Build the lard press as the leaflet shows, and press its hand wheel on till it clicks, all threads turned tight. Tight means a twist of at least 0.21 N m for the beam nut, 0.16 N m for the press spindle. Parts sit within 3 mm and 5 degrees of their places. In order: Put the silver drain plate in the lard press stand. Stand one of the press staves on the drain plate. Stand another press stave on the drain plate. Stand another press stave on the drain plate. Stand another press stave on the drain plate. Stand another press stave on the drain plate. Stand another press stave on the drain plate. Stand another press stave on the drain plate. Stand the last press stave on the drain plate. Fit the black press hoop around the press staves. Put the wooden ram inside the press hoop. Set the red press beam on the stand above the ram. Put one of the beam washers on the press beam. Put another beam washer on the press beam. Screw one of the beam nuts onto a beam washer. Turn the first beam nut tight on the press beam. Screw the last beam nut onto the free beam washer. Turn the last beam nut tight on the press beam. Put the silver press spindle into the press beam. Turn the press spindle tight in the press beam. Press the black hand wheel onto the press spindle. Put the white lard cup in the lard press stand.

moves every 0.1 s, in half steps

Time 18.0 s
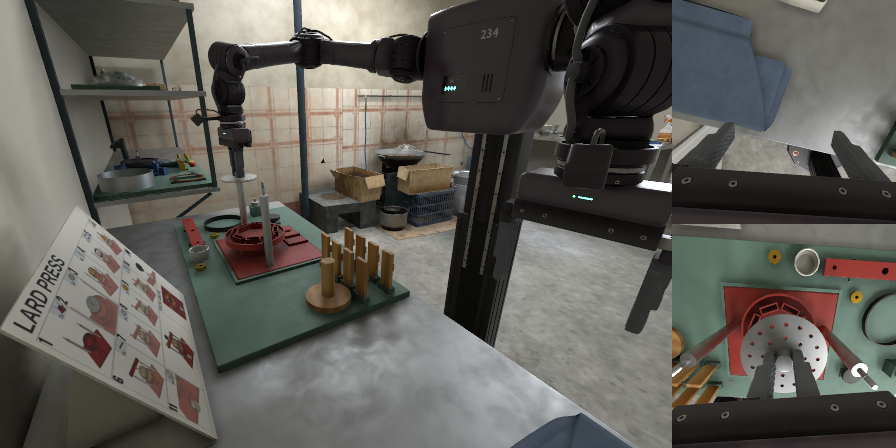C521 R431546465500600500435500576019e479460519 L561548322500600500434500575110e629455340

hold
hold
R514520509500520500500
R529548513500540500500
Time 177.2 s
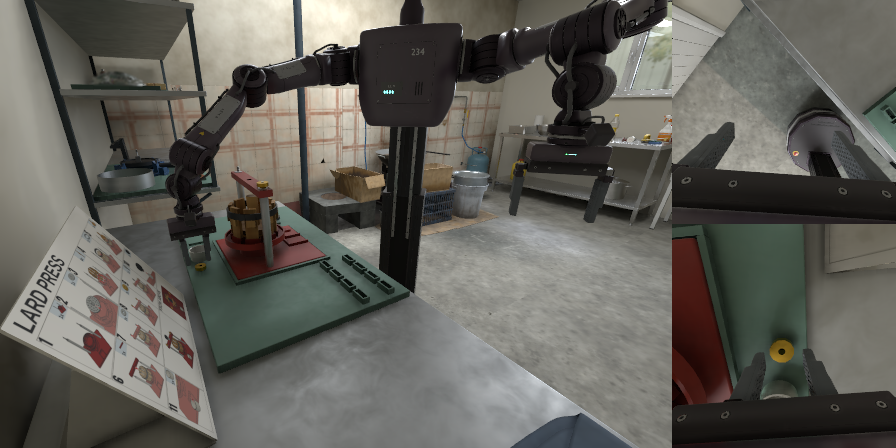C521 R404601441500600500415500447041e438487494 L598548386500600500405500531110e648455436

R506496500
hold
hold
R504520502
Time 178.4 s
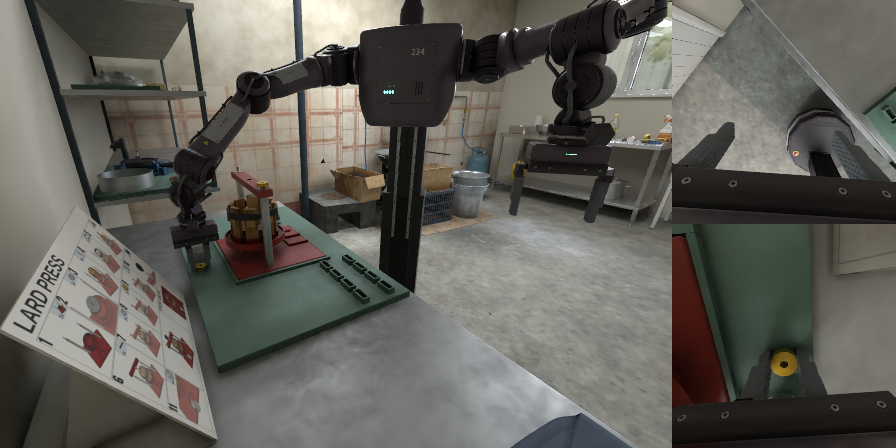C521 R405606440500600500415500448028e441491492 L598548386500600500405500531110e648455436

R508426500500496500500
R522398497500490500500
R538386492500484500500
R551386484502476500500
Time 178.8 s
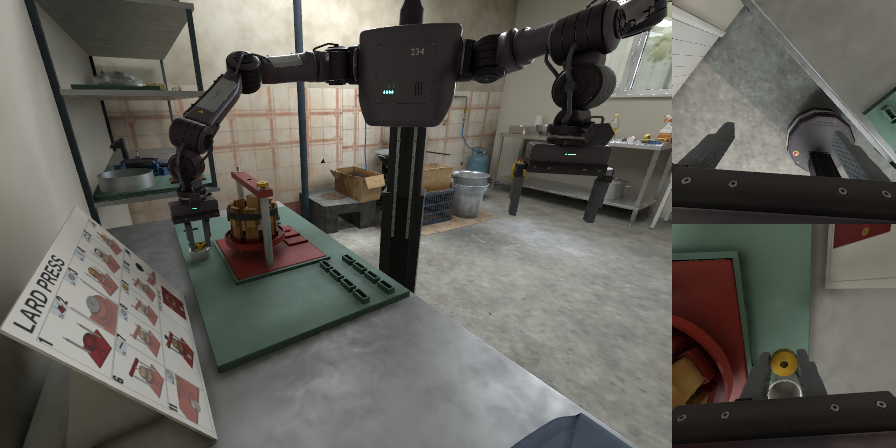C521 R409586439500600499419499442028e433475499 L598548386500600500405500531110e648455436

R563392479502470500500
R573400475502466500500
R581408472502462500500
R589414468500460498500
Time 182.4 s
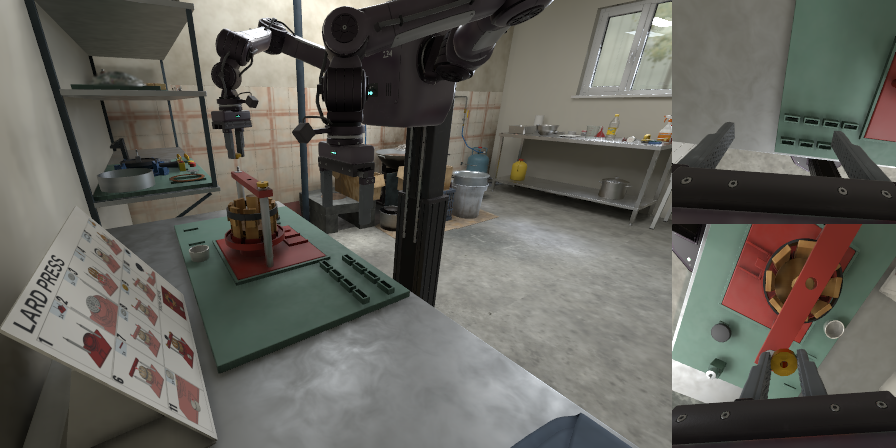C521 R424536486500600499456500410028e445445555 L502548392500600500444500583110e572455401

B500500477
B500500489
hold
hold
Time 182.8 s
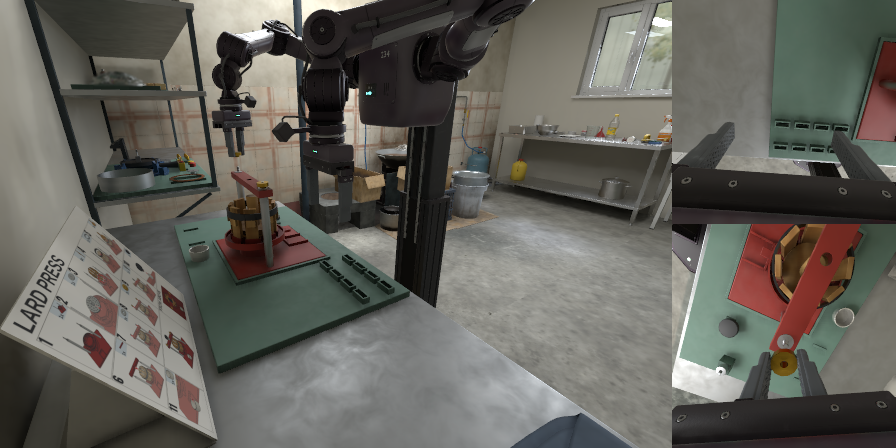C521 R422536492500600500452500412028e447445560 L496548394500600500448500585110e567455400

hold
hold
hold
R498516510
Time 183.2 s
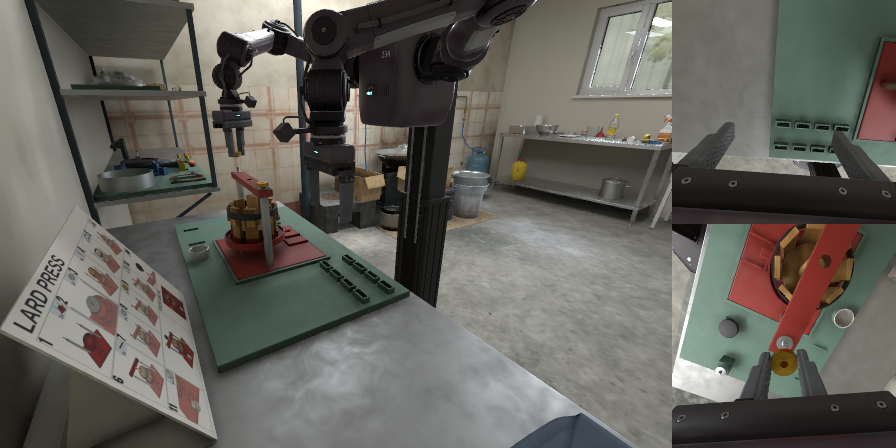C521 R423536492500600500452500412028e447445560 L497548394500600500448500585110e567455400

R497532514
R497524512500502500500
hold
hold
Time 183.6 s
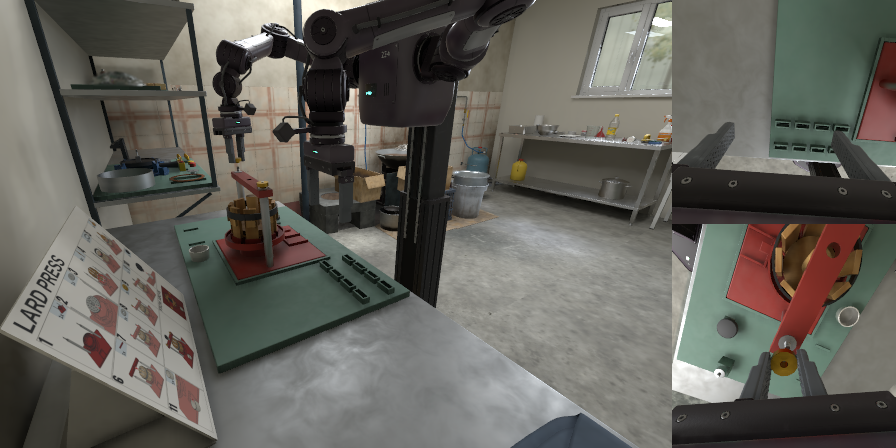C521 R422541493500600500451500413028e446447561 L496548394500600500448500585110e567455400

hold
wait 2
R500498506
R500500508
hold
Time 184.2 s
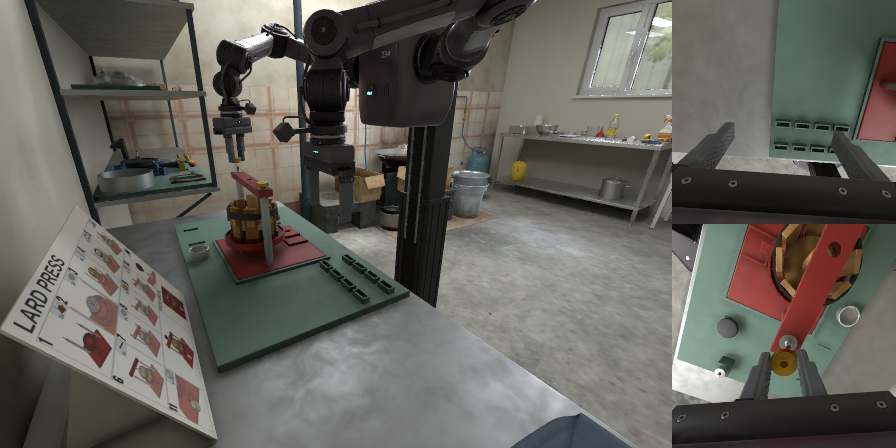C521 R422541494500600500451500413028e446447561 L496548394500600500448500585110e567455400

hold
hold
R504498500
R504500498
R504500496
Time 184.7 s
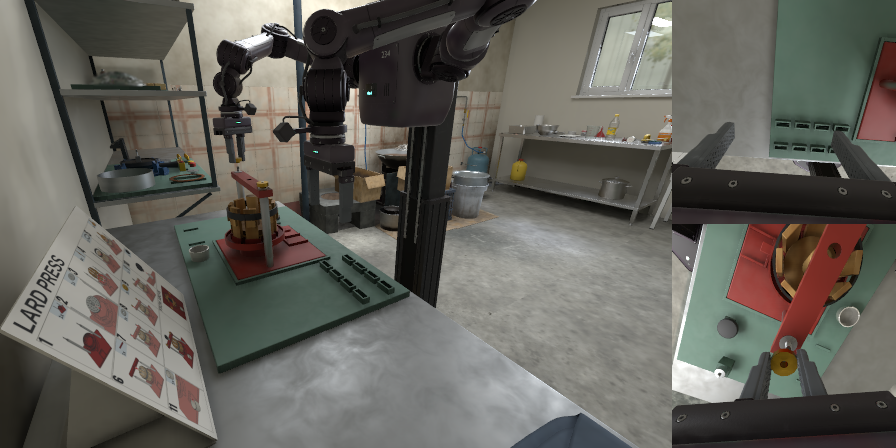C521 R422541493500600500451500413028e446448561 L497548394500600500448500585110e567455400

R504502496
R504502498
R502502498
R502500498
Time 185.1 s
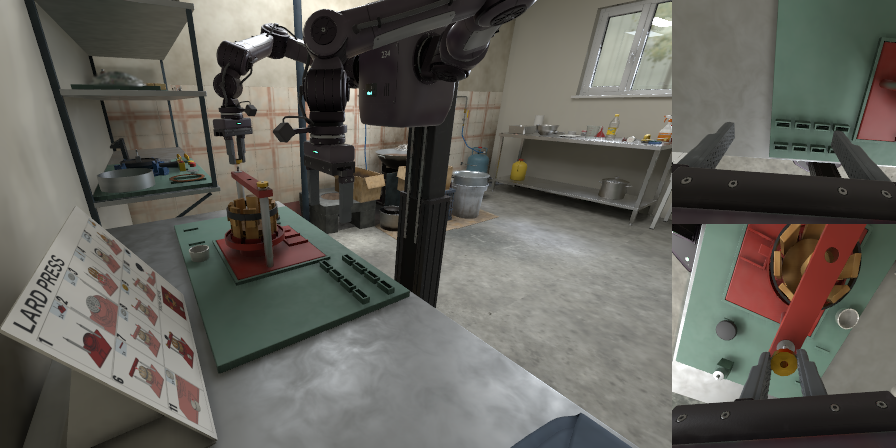C521 R422542492500600500451500413028e446448560 L496548394500600500448500585110e567455400

R502502500
R502504502
R502506502
R502512502
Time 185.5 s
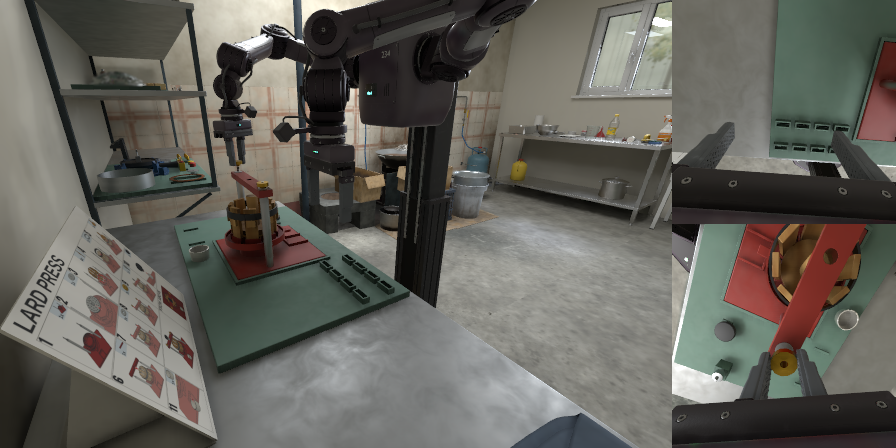C521 R422543491500600500451500413028e446449559 L496548394500600500448500585110e567455400

R502516504
hold
hold
hold
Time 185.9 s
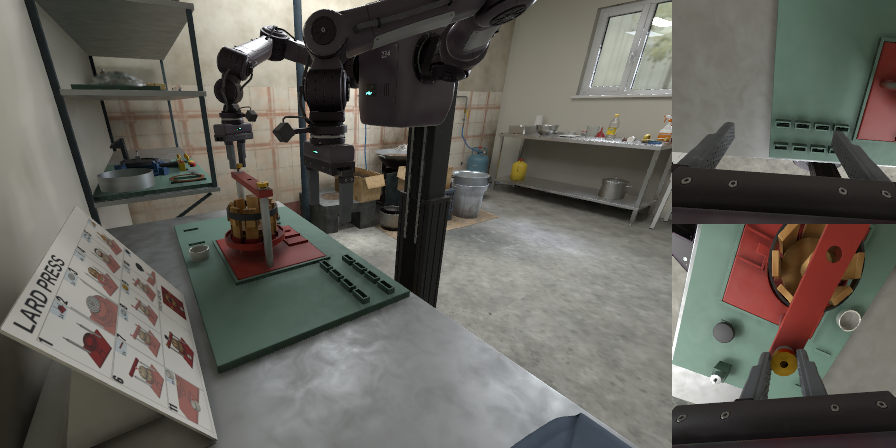C521 R422545492500600500451500413028e445450559 L496548394500600500448500585110e567455400

R502506502
R500512502500508500500
R500508504500550500500
R500504504500594500500
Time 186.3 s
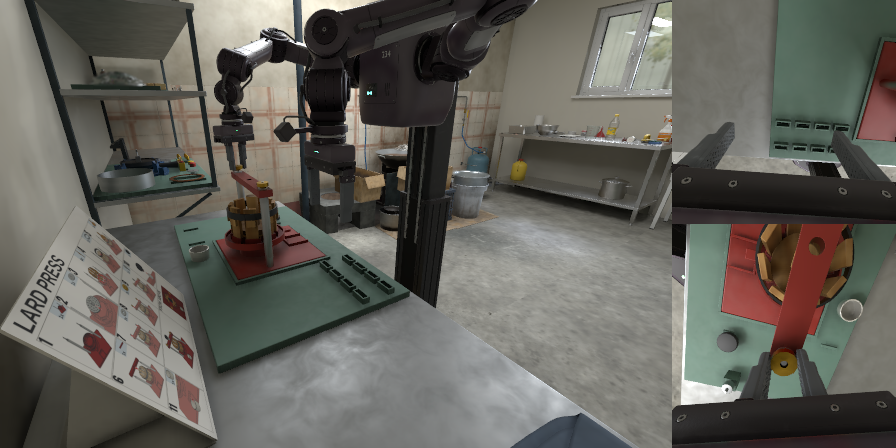C521 R422546491500600500430500428028e445451559 L497548394500600500448500585110e567455400

R500504504500612500500
R500504504500618500500e498512496
R500504504500618500500
R500504504500618500500e500504494
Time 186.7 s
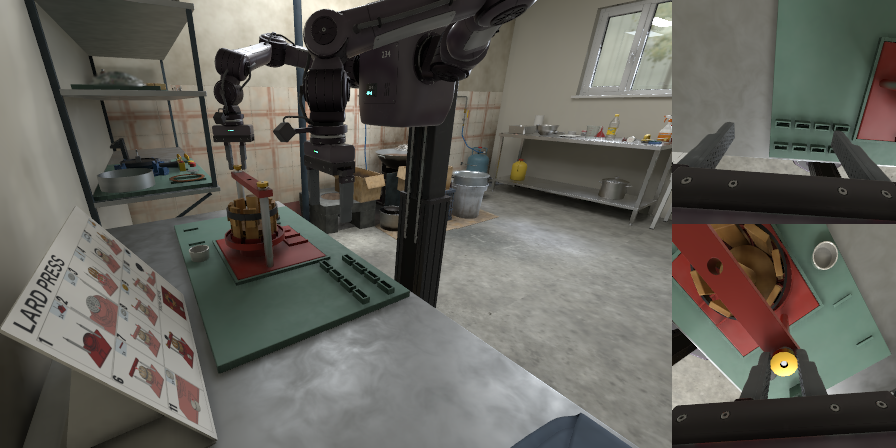C521 R422546491500600500400500509028e444455559 L497548394500600500448500585110e567455400

R502504504500618500500
R502504504500616500500e500506494
R502504504500618500500e502498492
R502504504500618500500e502500492
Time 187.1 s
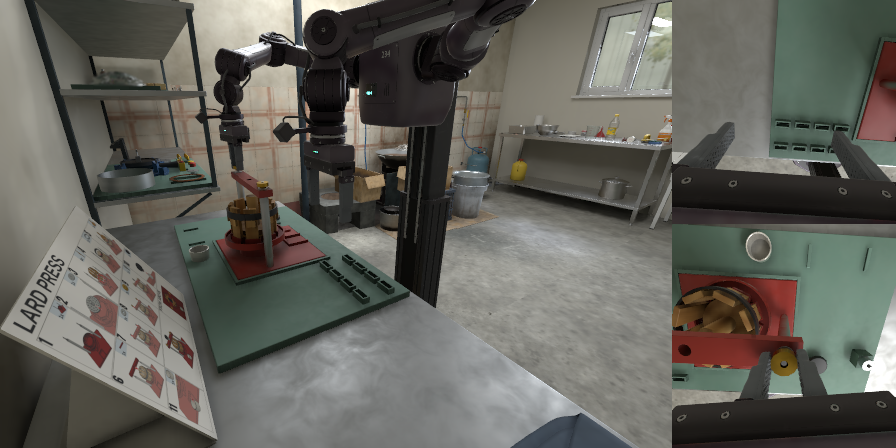C521 R422546491500600500445500583028e444454559 L497548394500600500448500585110e567455400

R502504504500618500500e502500490
R502504504500618500500
R502504504500618500500e500504494
R504504504500616500500
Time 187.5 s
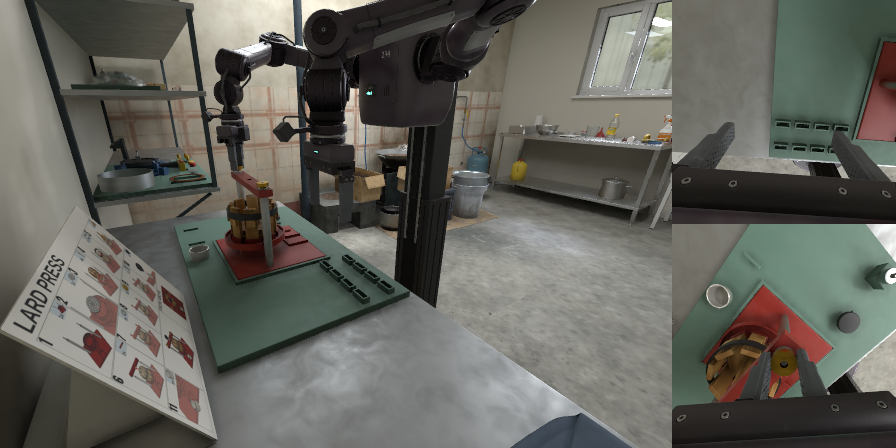C521 R422546492499600500531500595028e444454559 L496548394500600500448500585110e567455400

R504504504500616500500e500504494
R504504502500618498500e502500492
R504504502500618500500e502500490
R502504502498618500500e500504492
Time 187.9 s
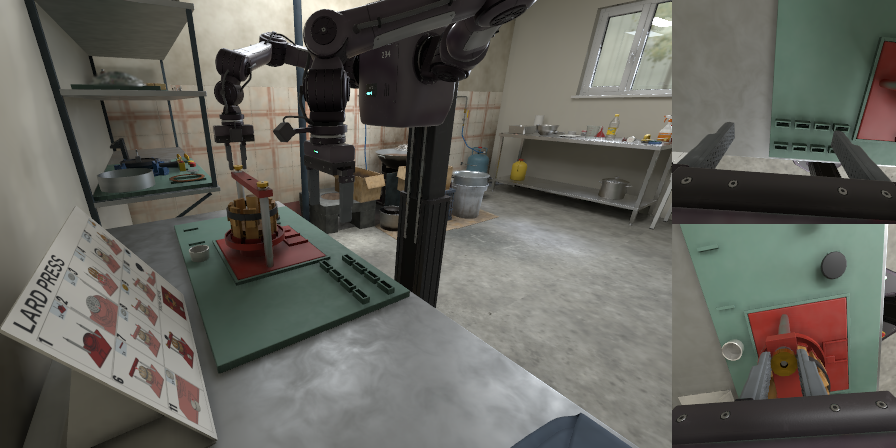C521 R422546492499600500594500535028e444454559 L497548394500600500448500585110e567455400

R502504502498618500500e500504496
R502504502498618500500e500504494
R502504502500616500500e500506492
R502504502500616500500e500504492
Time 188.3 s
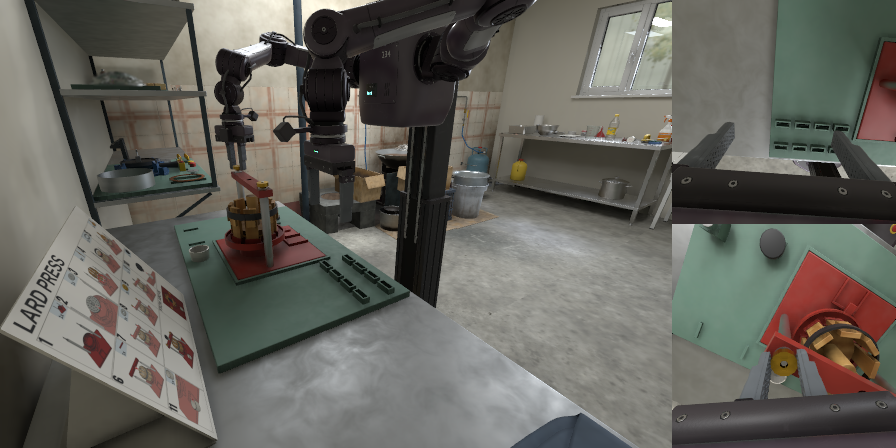C521 R422546492500600500591501459028e444454559 L497548394500600500448500585110e567455400

R502504502498618500500e498510496
R502504502498610500500
R500504502500568500500
R500504502500524500500
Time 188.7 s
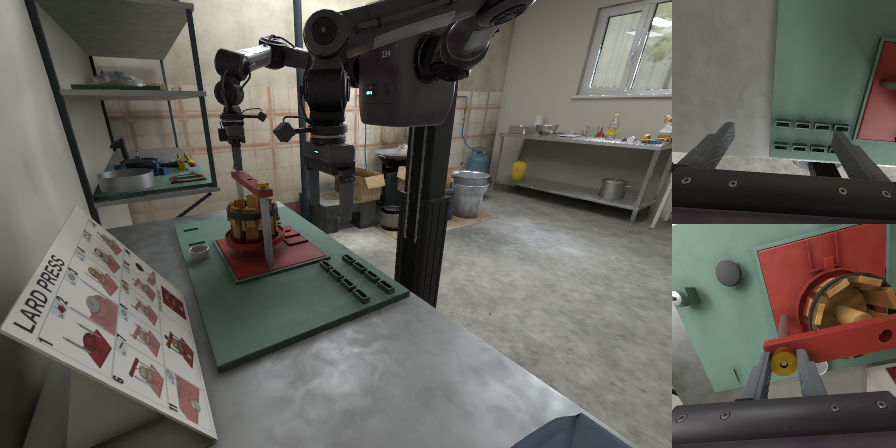C521 R423546492500600500539500408028e443457560 L497548394500600500448500585110e567455400

hold
hold
R500504502500500500510
R500504502500500500508
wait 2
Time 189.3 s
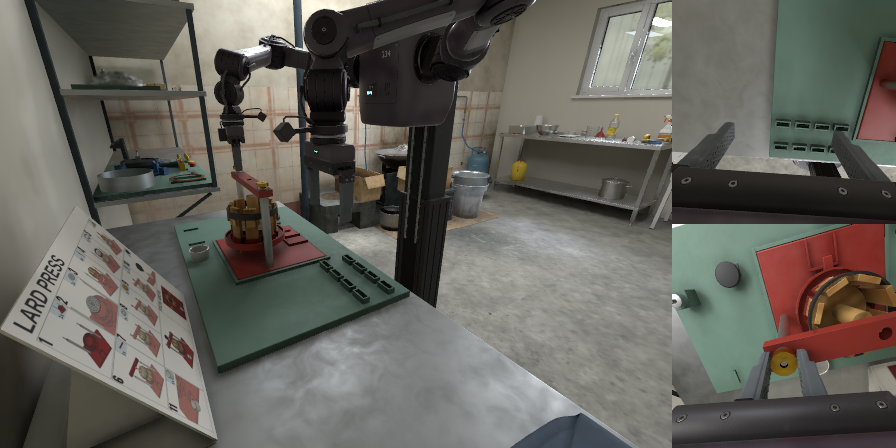C521 R422547492500600500539500408035e443457560 L497548394500600500448500585110e567455400

hold
hold
R504498504498492500500
R504498504498454500500e504488492
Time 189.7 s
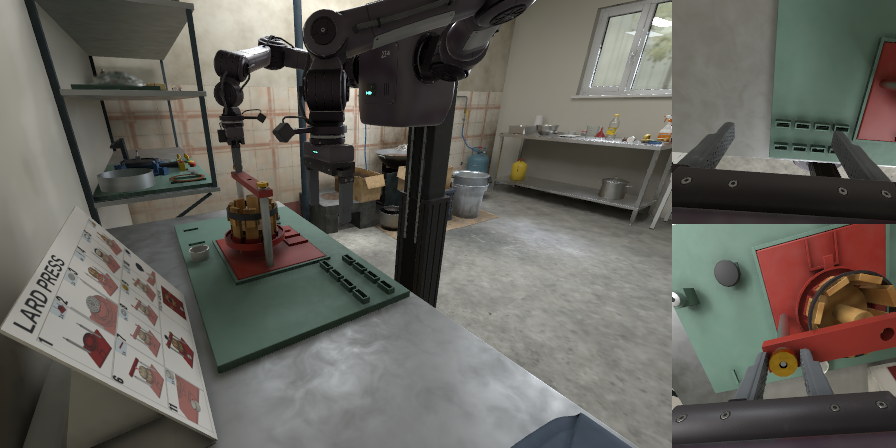C521 R422547491500600500541500409036e443457560 L496548394500600500448500585110e567455400

R502498506500412500500
R500498504500394500500
R500498502500392500500e507478484
R500498502500390500500
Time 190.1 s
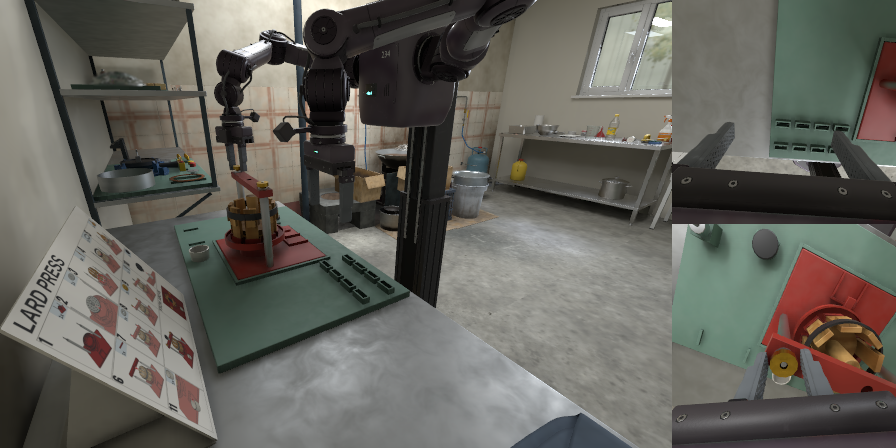C521 R422547492500600500592500461036e445452559 L496548394500600500448500585110e567455400

R500498502500390500500
R502498504500390500500
R502498504500390502500
R502498504500392500500e502500494
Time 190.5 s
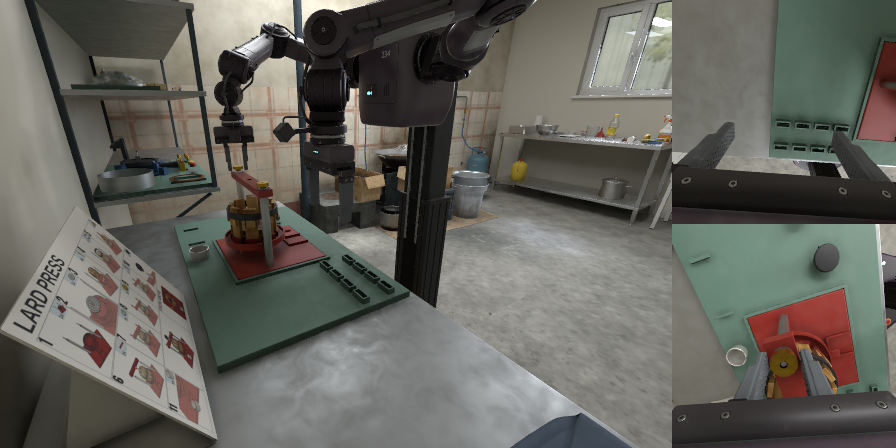C521 R422547492500600500590500544036e446447557 L496548394500600500448500585110e567455400

R500498502500392500500
R500500504500390500500e500504494
R500498502498390500500e498506496
R500498504498390500500e500504494
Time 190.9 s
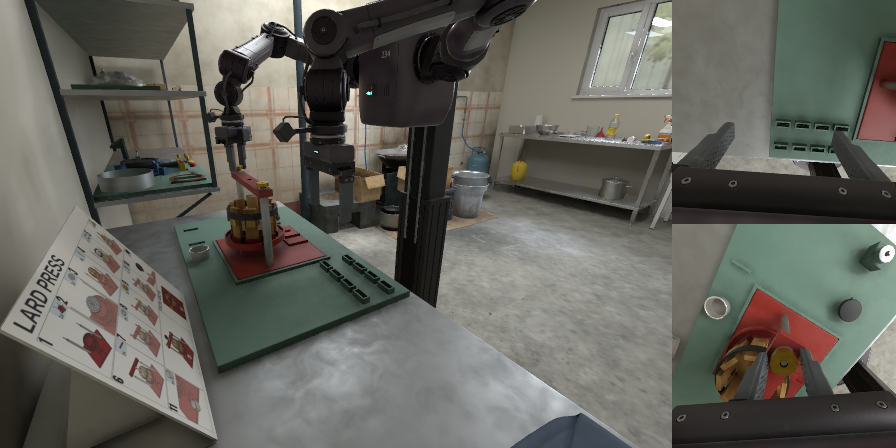C521 R422547491500600500527500596036e446448557 L496548394500600500448500585110e567455400

R502498504500390500500e500504492
R502498504500390500500e500504492
R502498502500392500500e500506494
R502498502500390500500e500506494
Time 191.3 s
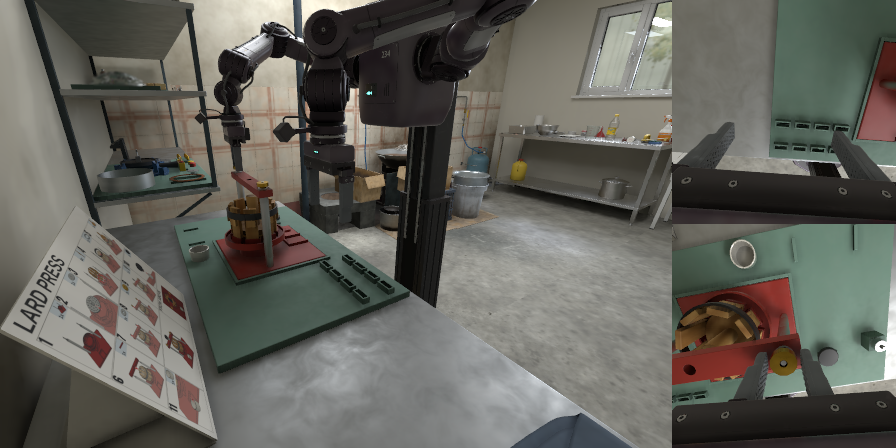C521 R422546491500600500446500584036e446448557 L497548394500600500448500585110e567455400

R500498502500390500500
R500498504500390500500e500502494
R502498504498390500500
R502500504498392500500e500504496
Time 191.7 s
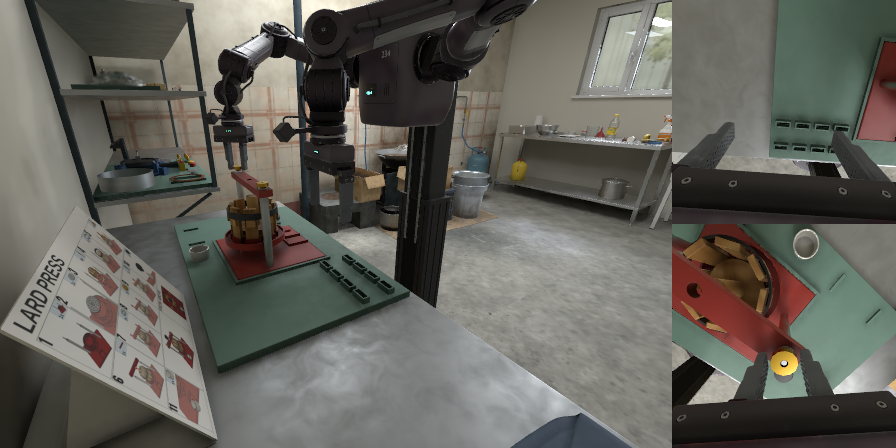C521 R422546491500600500401500515036e446447557 L497548394500600500448500585110e567455400

R502498504500392500500e500506494
R502498504500390500500e500504492
R500498502500390500500e500506492
R502500502500390500500
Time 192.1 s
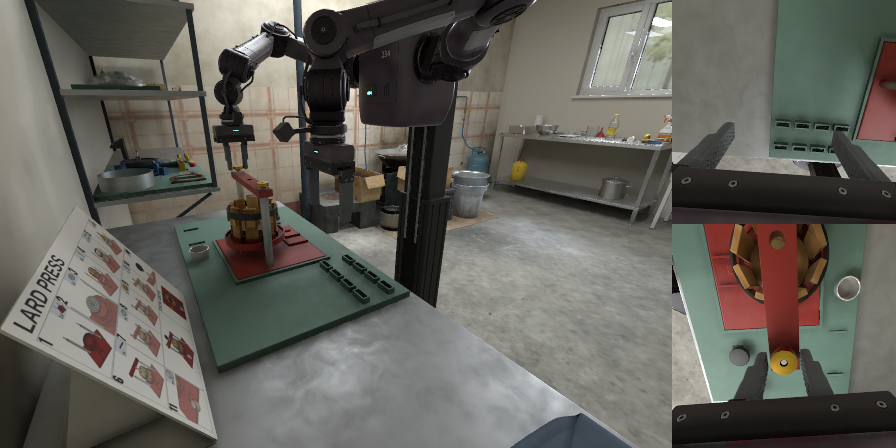C521 R422546491500600500423500436036e446447557 L497548394500600500448500585110e567455400

R502500504500398500464
R502496504500438500500
R502498504500478500500
hold
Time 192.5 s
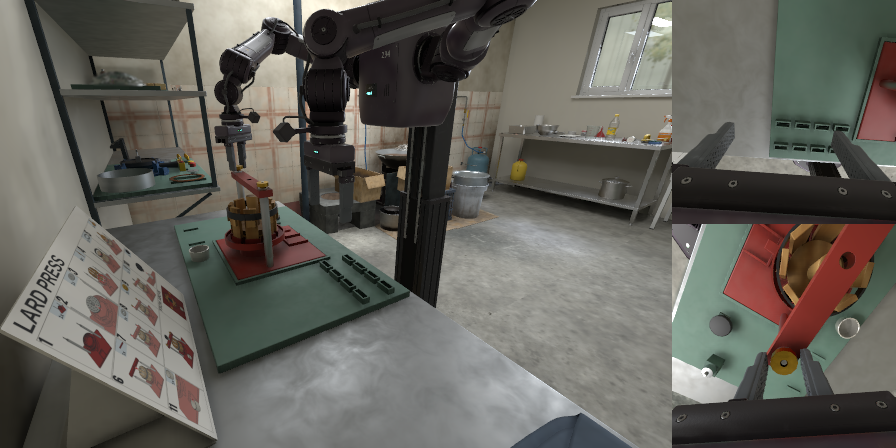C521 R422546492500600500462500407036e447445556 L497548394500600500448500585110e567455400

hold
hold
R500498504498510500500
R500498504498550500500
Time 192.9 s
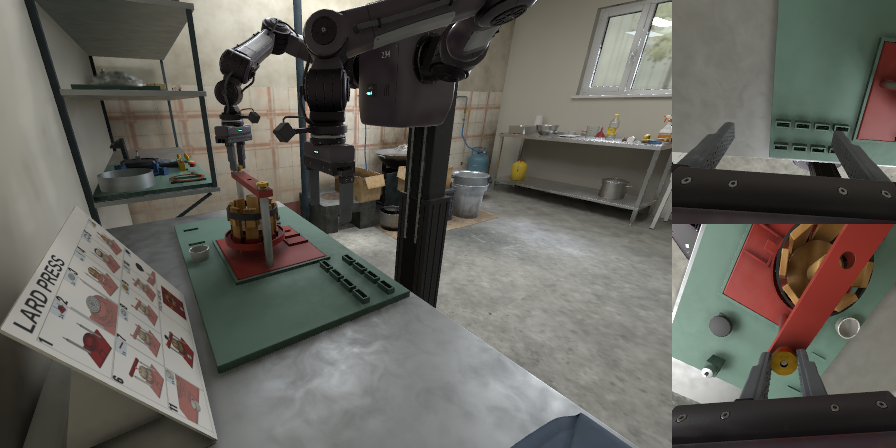C521 R422546491500600500460500408028e447445556 L497548394500600500448500585110e567455400

R500498504500592500500
R500498504500610500500
R500498504500614500500
R502498504500616500500
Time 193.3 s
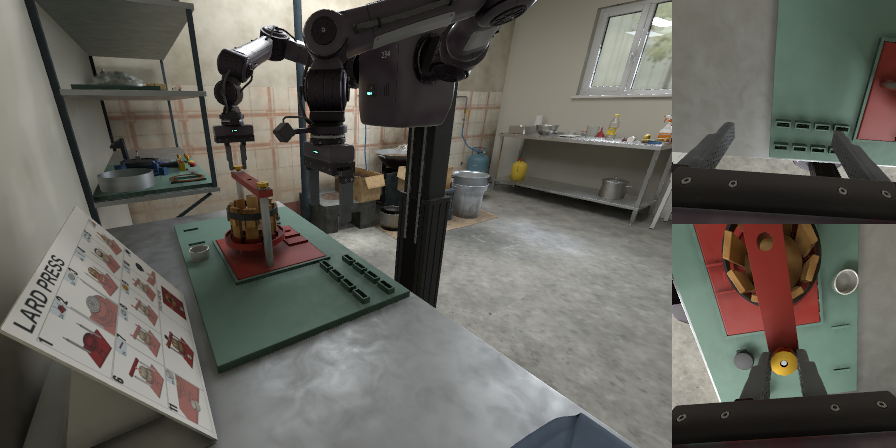C521 R422546491500600500407500463028e445451559 L497548394500600500448500585110e567455400

R502498504500616500500
R502498504500614500500e496518496
R502498504500614500500e500506492
R502498504500616500500e502498490
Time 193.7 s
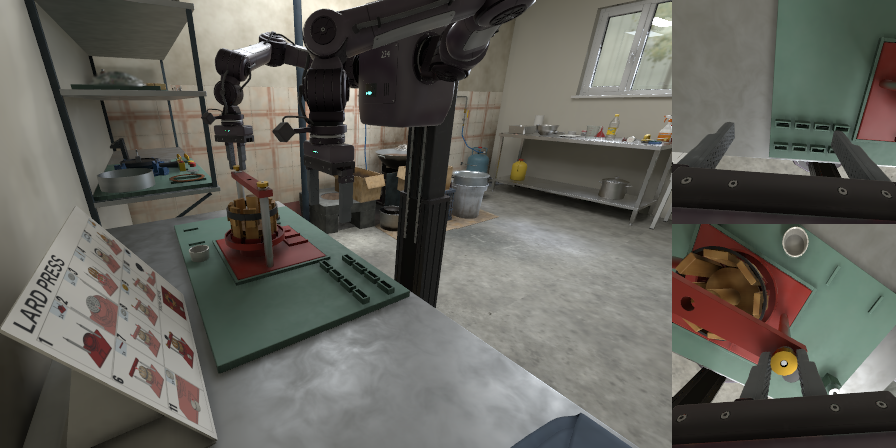C521 R422546491500600500413500549028e444454560 L496548394500600500448500585110e567455400

R502498504500616500500
R502498504500614500500e500504494
R502498504500614500500e502500490
R502498504500614500500e502500490
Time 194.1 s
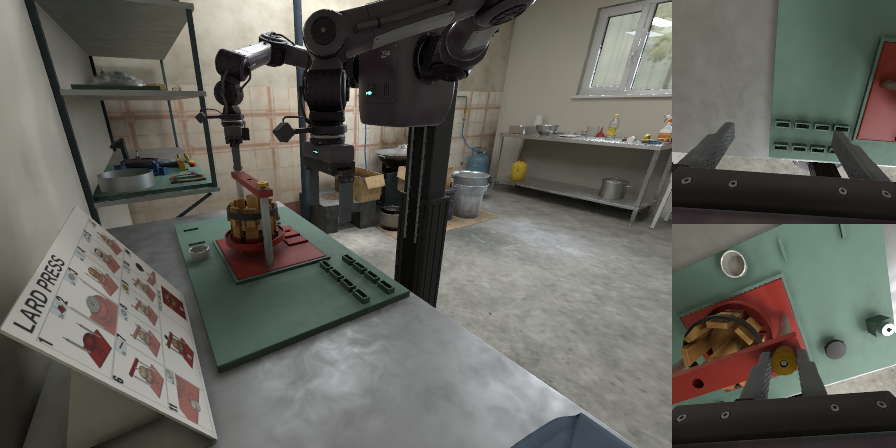C521 R422546492500600500483500598028e444454560 L496548394500600500448500585110e567455400

R502498504500614500500e500506492
R502498502500616500500e502500490
R502498502500616500500e502500490
R502498502500614500500e502498492
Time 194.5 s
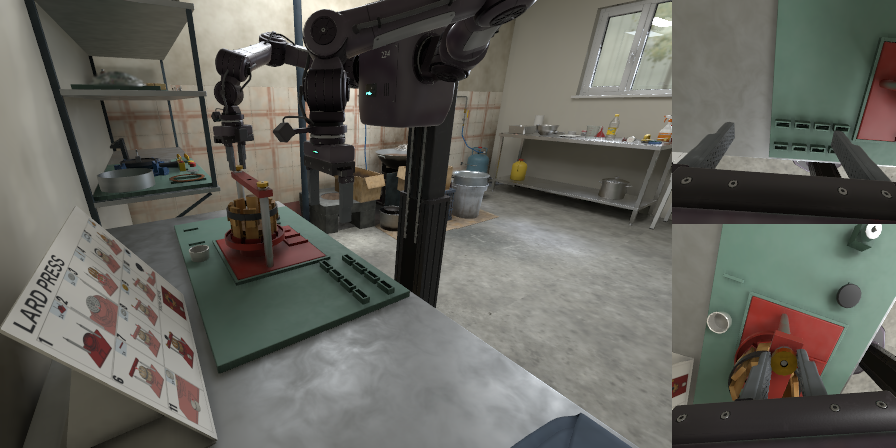C521 R422546492500600500565500576028e444454560 L497548394500600500448500585110e567455400

R502498502500614500500e500504494
R502498502500614500500e500504494
R502498502498614500500e502498492
R502498502500614500500e502500494
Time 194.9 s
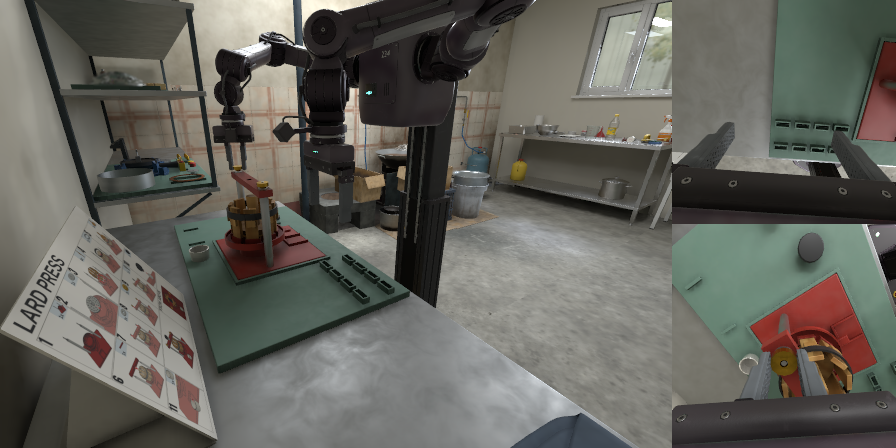C521 R422547492500600500600500498028e444454559 L496548394500600500448500585110e567455400

R502498502500614500500e500506494
R502498502498616500500e498510496
R502498502498616500500
R502498502500614500500e500506494
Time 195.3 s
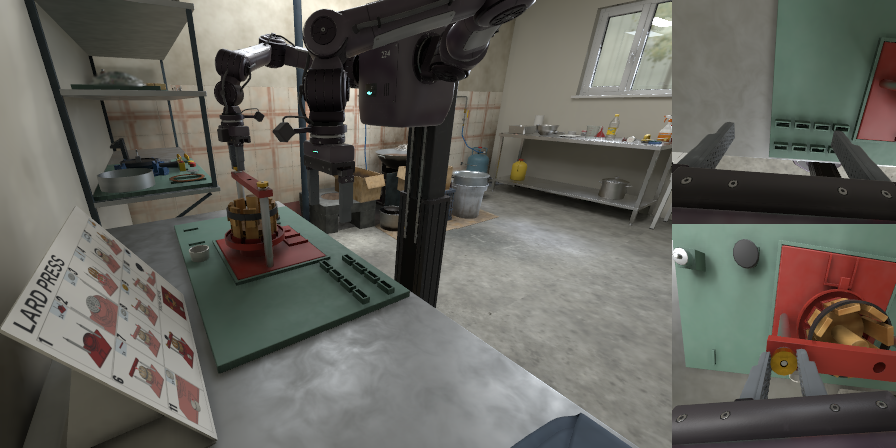C521 R422547492500600500562500421028e443456560 L496548394500600500448500585110e567455400

R500498502500606500500e502498492
R500498502500566500500
hold
hold
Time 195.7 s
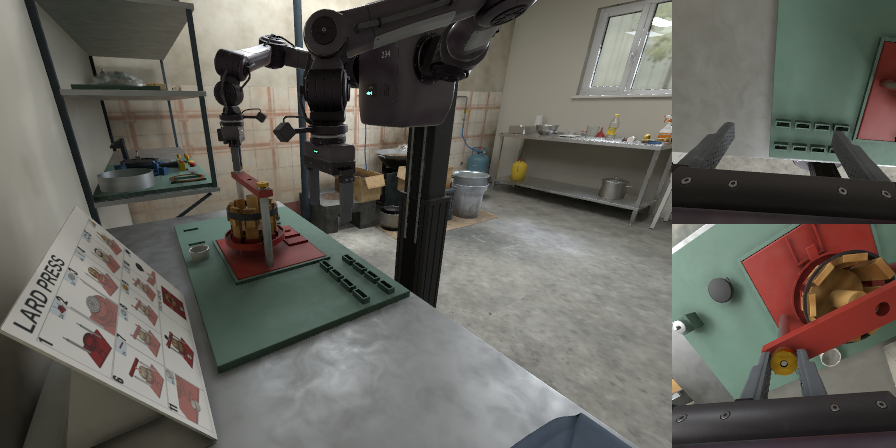C521 R422547492500600500515500401028e444456560 L497548394500600500448500585110e567455400

hold
R500498502500500500510
R500498502500500500508
hold
hold
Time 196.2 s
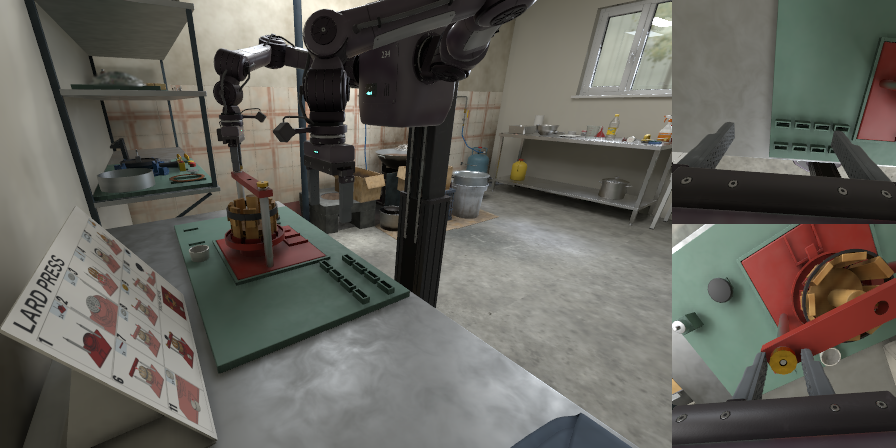C521 R422546491500600500515500401038e444456560 L496548394500600500448500585110e567455400

R502500504500474500500
R504500506500430500500
R504498504498400500500e506480490
R502498502498392500500
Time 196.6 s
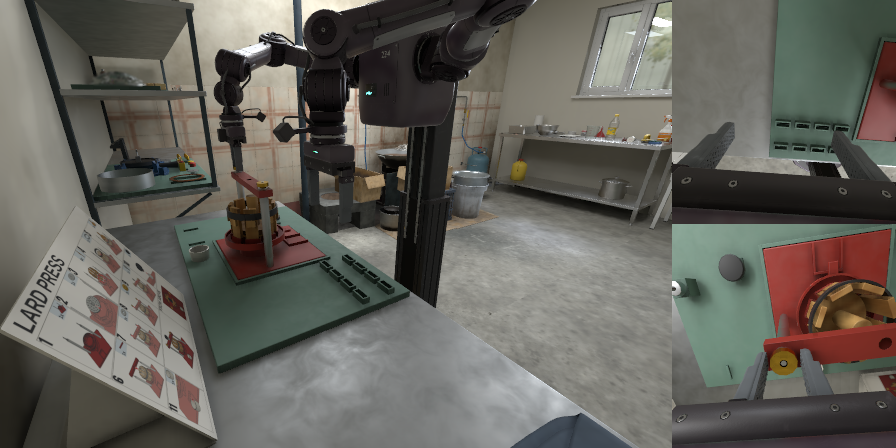C521 R422547491500600500558500418036e444453559 L496548394500600500448500585110e567455400

R500498504500392502500
R502500504500390500500e509476484
R502498502500390500500
R500498502500390500500e505490488
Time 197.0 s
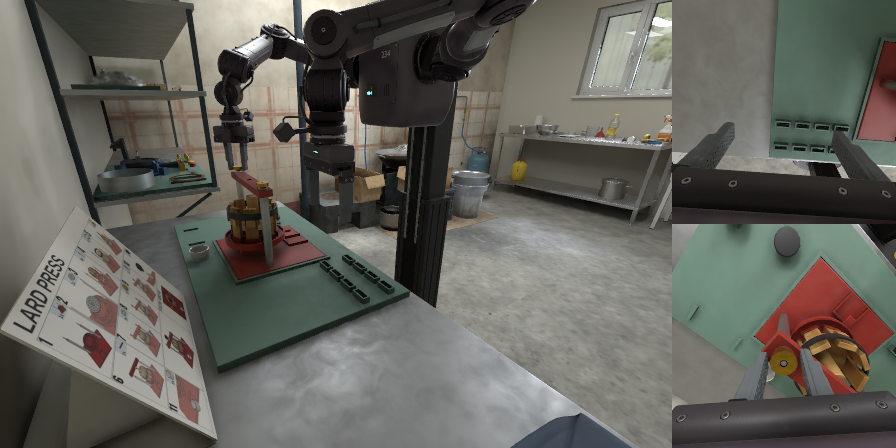C521 R422547491500600500599500488036e446448557 L496548394500600500448500585110e567455400

R500498504500390500500
R500500504500390500500e500504496
R502498504500390500500
R502500504500392500500e500504494
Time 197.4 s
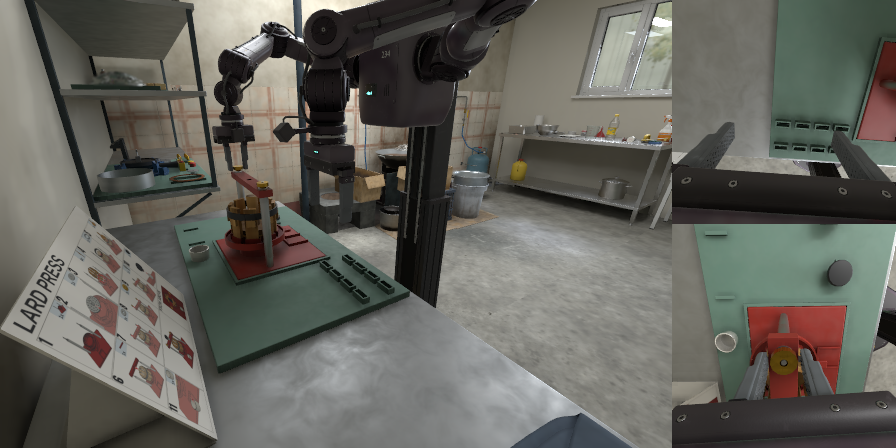C521 R422547492500600500574500567036e446447557 L496548394500600500448500585110e567455400

R502498502498390500500e498508496
R502500504500390500500e500504496
R500500504500390502500e500504494
R500498502500390500500e500506494
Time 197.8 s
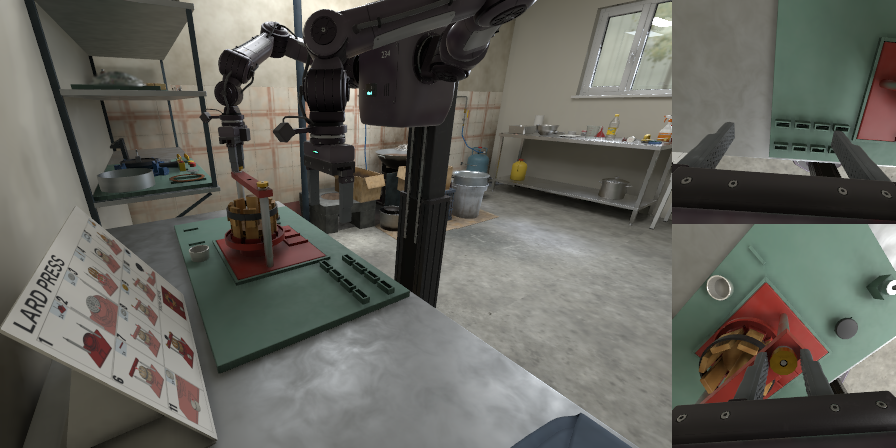C521 R422547492500600500499500600036e446447557 L496548394500600500448500585110e567455400

R502498504500392500500
R502498504500392500500e500502494
R502498502500390500500e498508496
R500500502498390500500e500504494
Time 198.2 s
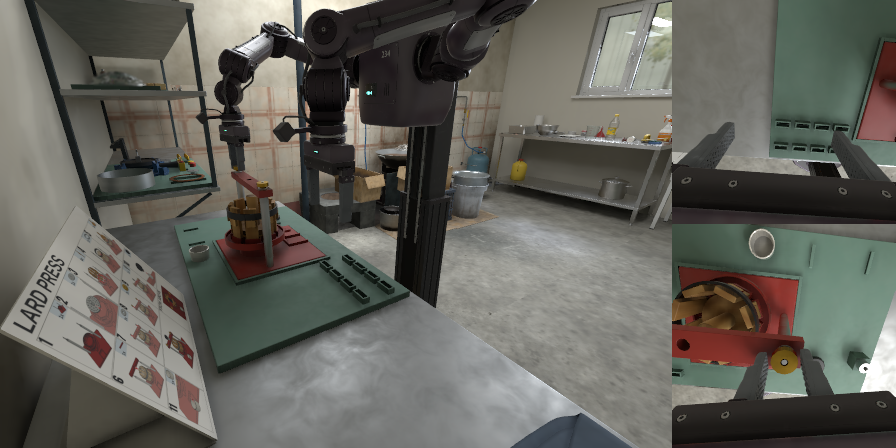C521 R422546491500600500425500566036e446447557 L497548394500600500448500585110e567455400

R500500504500390500500e500504494
R502498504500390500500
R502500504500390500500e500504494
R502498502500390500500e500506494
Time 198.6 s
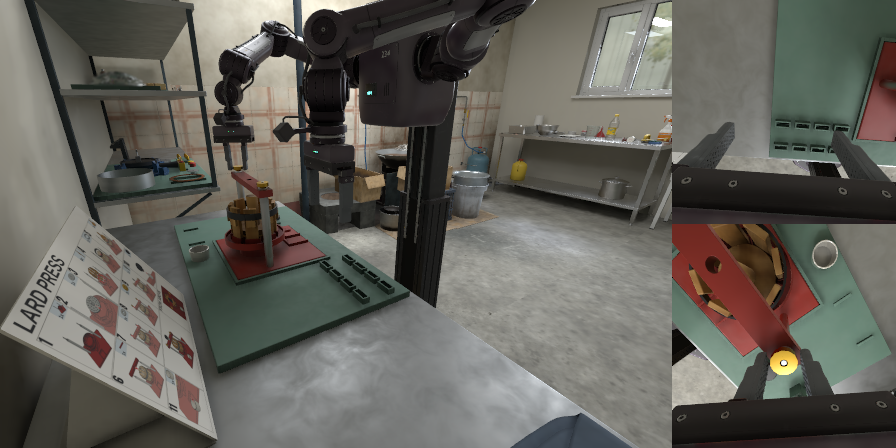C521 R422547491500600500401500487036e446447557 L496548394500600500448500585110e567455400

R502498504500392500500e500504492
R500498504500392500500
R500500504500416500464
R502498502500460500500
